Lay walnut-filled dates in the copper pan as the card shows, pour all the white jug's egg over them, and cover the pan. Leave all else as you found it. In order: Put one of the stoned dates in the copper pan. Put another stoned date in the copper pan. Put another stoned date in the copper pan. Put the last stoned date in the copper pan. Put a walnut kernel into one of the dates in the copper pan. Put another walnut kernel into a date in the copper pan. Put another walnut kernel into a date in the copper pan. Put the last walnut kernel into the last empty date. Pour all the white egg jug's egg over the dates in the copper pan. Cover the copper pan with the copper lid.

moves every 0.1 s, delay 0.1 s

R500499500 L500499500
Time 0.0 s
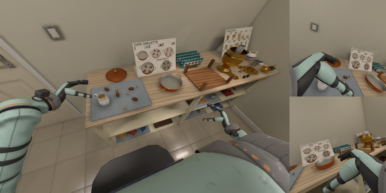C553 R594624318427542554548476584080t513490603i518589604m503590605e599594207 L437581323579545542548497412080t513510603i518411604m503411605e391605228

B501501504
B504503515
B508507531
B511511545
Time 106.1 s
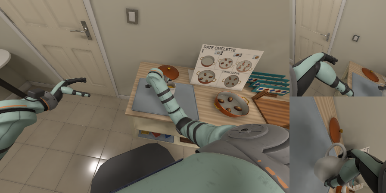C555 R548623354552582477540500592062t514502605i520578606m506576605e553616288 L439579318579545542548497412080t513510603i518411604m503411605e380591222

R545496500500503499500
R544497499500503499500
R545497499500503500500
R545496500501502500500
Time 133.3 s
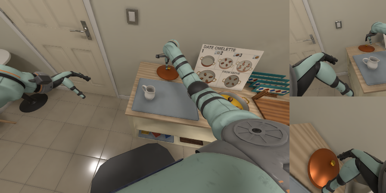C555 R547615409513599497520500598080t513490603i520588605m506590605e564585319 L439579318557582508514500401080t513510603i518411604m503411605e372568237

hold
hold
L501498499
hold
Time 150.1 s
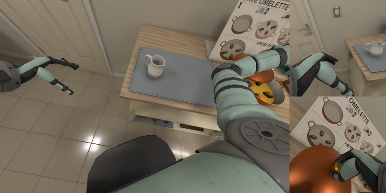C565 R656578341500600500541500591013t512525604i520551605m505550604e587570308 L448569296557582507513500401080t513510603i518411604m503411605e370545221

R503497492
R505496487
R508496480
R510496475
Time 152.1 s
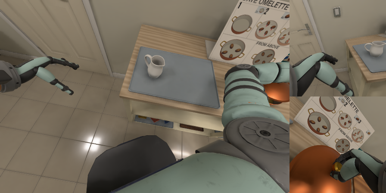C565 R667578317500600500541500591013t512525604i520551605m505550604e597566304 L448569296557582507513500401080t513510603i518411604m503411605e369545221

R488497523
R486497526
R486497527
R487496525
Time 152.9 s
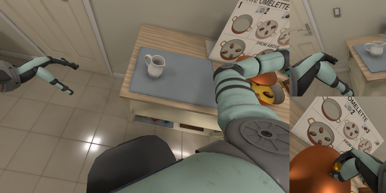C565 R657578338500600500542500591013t512525604i520551605m505550604e588570308 L448569296557582507513500401080t513510603i518411604m503411605e370545221

R495497507
R497497503
hold
hold
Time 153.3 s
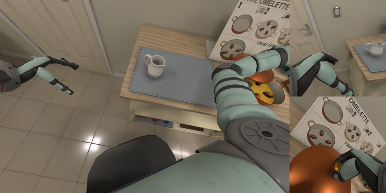C565 R656578341500600500541500591013t512525604i520551605m505550604e587570308 L448569296557582507513500401080t513510603i518411604m503411605e370545221

hold
R500500498
R500504497501500500500
R500505497502500500500
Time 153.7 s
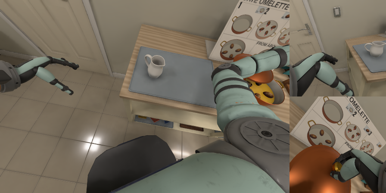C565 R656579340500600500541500591013t512525604i520551605m505550604e587570308 L448569296557582507513500401080t513510603i518411604m503411605e370545221

R500504498
R500504498
R499505498
R499505499
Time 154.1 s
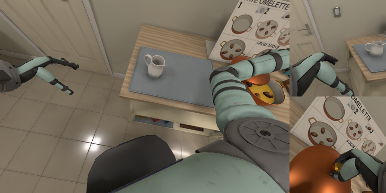C565 R656583340500600501541499591013t512525604i520551605m505550604e587573307 L448569296557582507513500401080t513510603i518411604m503411605e370545221

R500504499
hold
R500502498501500500500
hold
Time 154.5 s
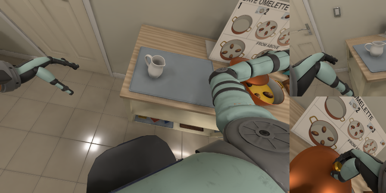C565 R657584340500600501541499591013t512526603i520552605m505551605e587574307 L448569296557582507513500401080t513510603i518411604m503411605e370545221

hold
R500494499
R500489499
R499489501
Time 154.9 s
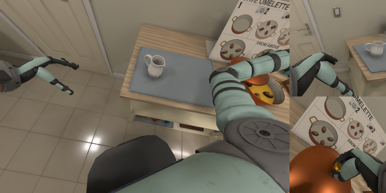C565 R656583340500600501541499591013t512526604i520552605m505551605e587574307 L448569296557582507513500401080t513510603i518411604m503411605e370545221

R497493502
R497499501
R499503499
R500505498
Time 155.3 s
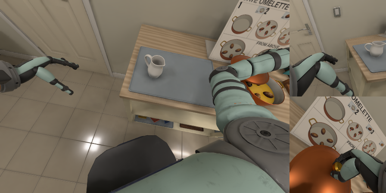C565 R656583341500600502541499591013t512526604i520551605m505551605e586573307 L448569296557582507513500401080t513510603i518411604m503411605e370545221

R500504498
R499503499t504516495i497485495m500494498
hold
hold
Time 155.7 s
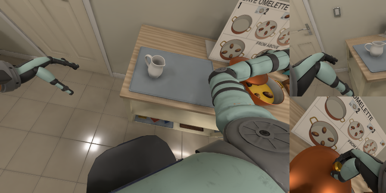C565 R656584341500600501542499591013t512526603i520552605m505551605e587574307 L448569296557582507513500401080t513510603i518411604m503411605e370545222

hold
hold
R500494499
R500489499
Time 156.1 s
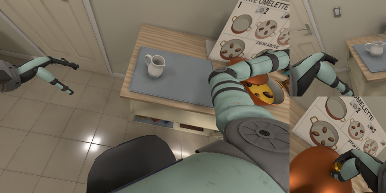C565 R656584341500600501541499591013t512526604i520552606m505551605e587574307 L448569296557582507513500401080t513510603i518411604m503411605e370545221

R499489500
R498493501
R498499501
R498503500
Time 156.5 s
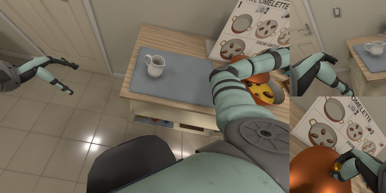C565 R655582342500600502541499591013t514525604i520552606m505550605e586573308 L448569296557582507513500401080t513510603i518411604m503411605e370545221

R499504499
R500504498
hold
R499502499
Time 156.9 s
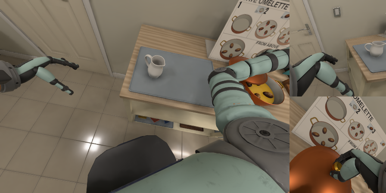C565 R655584342500600501542499591013t514525604i520552606m505550605e586574307 L448569296557582507513500401080t513510603i518411604m503411605e370545222

Rt501517495m500496499
R500501499
hold
R500500499
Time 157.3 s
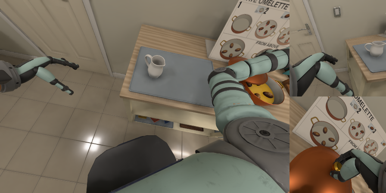C565 R655584342500600501542499591013t514525604i520552606m505550605e586574307 L448569296557582507513500401080t513510603i518411604m503411605e370545221

R500494499
R500488499
R499489500
R497493501
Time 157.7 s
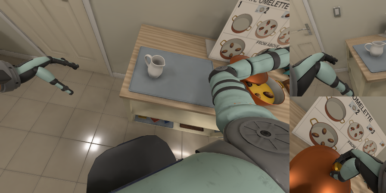C565 R655582342500600501541499591013t513525604i519551605m505550605e586573307 L448569296557582507513500401080t513510603i518411604m503411605e370545221

R497499501
R499503499
R500505498
R499504499
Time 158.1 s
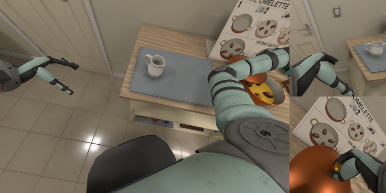C565 R655584343500600502542499591013t513525604i519551606m505550605e586574307 L448569296557582507513500401080t513510603i518411604m503411605e370545221

R499503499
hold
hold
hold
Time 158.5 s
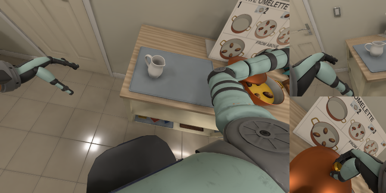C565 R655584343500600501542499591013t513525604i520552606m505550605e586574307 L448569296557582507513500401080t513510603i518411604m503411605e370545221

hold
R500495498
R501489496
R504484491
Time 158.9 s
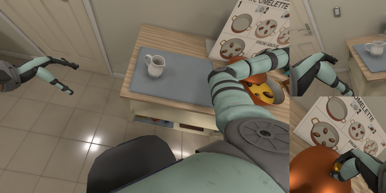C565 R655583342500600501542499591013t513525604i519551605m505550605e586574307 L448569296557582507513500401080t513510603i518411604m503411605e370545221

R507482483
R511485475
R514489469
R514493468
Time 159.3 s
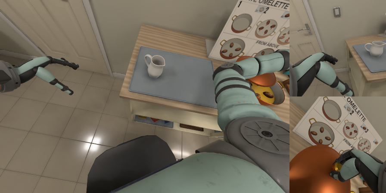C565 R660578332500600502541498591013t513525604i519551605m505550605e590569308 L448569296557582507513500401080t513510603i518411604m503411605e370545221

R514496469
R513497472
R510498476
R508498480
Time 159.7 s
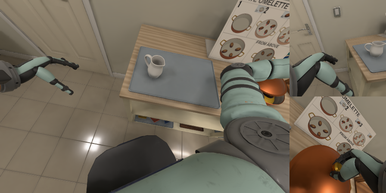C565 R665578321500600502541498591013t513525604i519551605m505550605e595566306 L448569296557582507513500401080t513510603i518411604m503411605e370545221

R507498483
R506497486
R504497490e505503495
Re502504497
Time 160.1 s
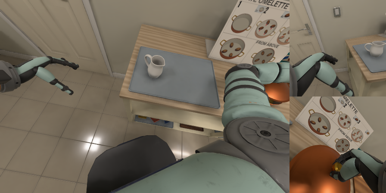C565 R668578315500600502541498591013t513525604i519551605m505550605e598566304 L448569296557582507513500401080t513510603i518411604m503411605e370545221

hold
R499497498
hold
hold
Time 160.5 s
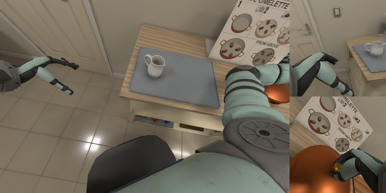C565 R668578315500600502541498591013t513525604i519551605m505550605e598566303 L448569296557582507513500401080t513510603i518411604m503411605e370545221

hold
R499500499
R499503500
R499505500
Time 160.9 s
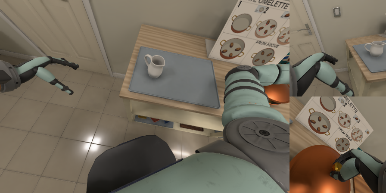C565 R668580315500600502541498591013t513525604i519551605m505550605e598567303 L448569296557582507513500401080t513510603i518411604m503411605e370545221

R498505499
R498504499
R499504499t501518494i498486494
R500505498
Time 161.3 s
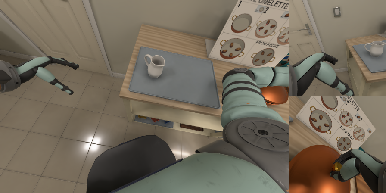C565 R668583315500600502541498591013t513525604i519551605m505550605e597569303 L448569296557582507513500401080t513510603i518411604m503411605e370545221

R499504498
R499501499
hold
hold
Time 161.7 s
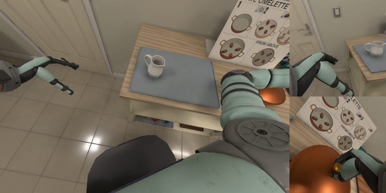C565 R668585315500600502541499591013t512525604i520550605m505550605e597571302 L448569296557582507513500401080t513510603i518411604m503411605e370545221

hold
R500497499
hold
hold
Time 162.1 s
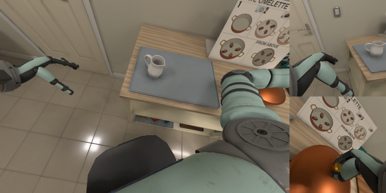C565 R668585315500600501541499591013t512525604i520550605m505550605e597571302 L448569296557582507513500401080t513510603i518411604m503411605e370545221

hold
R499498499t502516495i498488495
Rt501507498i499494498m500498499
Rt500499500i500501500m500501500
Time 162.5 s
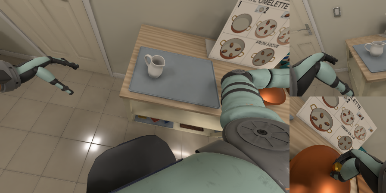C565 R668585315500600501541499591013t512525604i520550605m505550605e597571302 L448569296557582507513500401080t513510603i518411604m503411605e370545221

hold
Rt500498500i500502500m500502500
Rt500498500i500502500m500503500
Rt500496500i500504500m500505500
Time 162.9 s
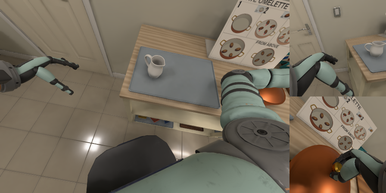C565 R668585315500600502541499591017t512522604i520553605m505551605e597571302 L448569296557582507513500401080t513510603i518411604m503411605e370545221

Rt501490500i500512500m500514500
Rt501487500i500517499m500520499
Rt501491500i500513500m500514500
Ri500506500m500506500
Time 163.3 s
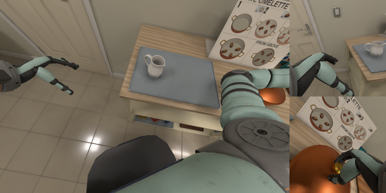C565 R668585315500600502541498591041t513513604i520566605m505567605e597571302 L448569296557582507513500401080t513510603i518411604m503411605e370545221

hold
hold
R500493498m500499500
R499484498
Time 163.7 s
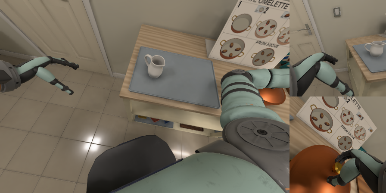C565 R668584315500600502541498591046t513510604i520569605m505569605e597570302 L448569296557582507513500401080t513510603i518411604m503411605e370545221

R496473497
R492465493
R484460488
R477459483
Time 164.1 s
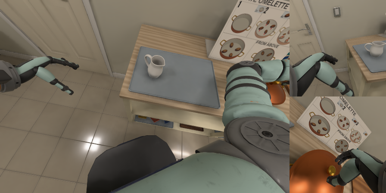C565 R665573313500600502541498591046t513510604i520569605m505569605e597563305 L448569296557582507513500401080t513510603i518411604m503411605e370545221

R473464481e482457517
R473470480e480458515
R475475481e482465511
R479480484e486472507
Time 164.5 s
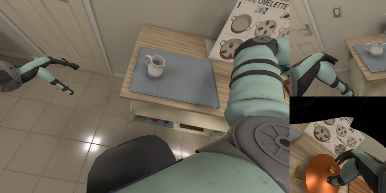C565 R654559306501600502542498591046t513510604i520569605m505569605e590546312 L448570296557582507513500401080t513510603i518411604m503411605e370545222

R483484488e489478504
R487488491e488482504
R492492494
R497496497
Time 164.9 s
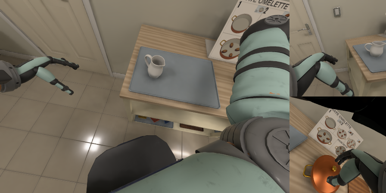C565 R647553301500600502542498591046t513510604i520569605m505569605e585534315 L448569296557582507513500401080t513510603i518411604m503411605e370545222

hold
hold
hold
hold
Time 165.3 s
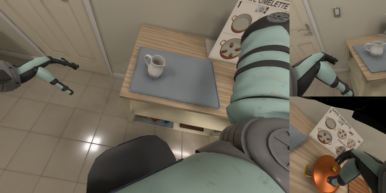C565 R647553301500600502541498591046t513510604i520569605m505569605e585533314 L448569296557582507513500401080t513510603i518411604m503411605e370545221

hold
hold
hold
hold
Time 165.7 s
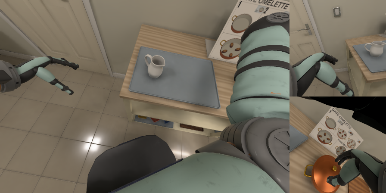C565 R647553301500600502541498591046t513510604i520569605m505569605e585533314 L448569296557582507513500401080t513510603i518411604m503411605e370545221

hold
hold
hold
hold
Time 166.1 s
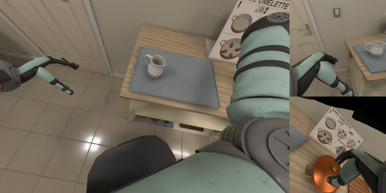C565 R647553301500600502541498591046t513510604i520569605m505569605e585533314 L448569296557582507513500401080t513510603i518411604m503411605e370545221

hold
hold
hold
hold
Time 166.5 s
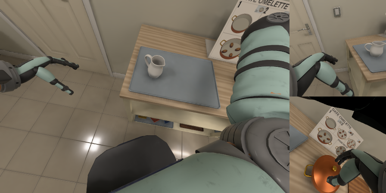C565 R647553301500600502541498591046t513510604i520569605m505569605e585533314 L448569296557582507513500401080t513510603i518411604m503411605e370545221

done
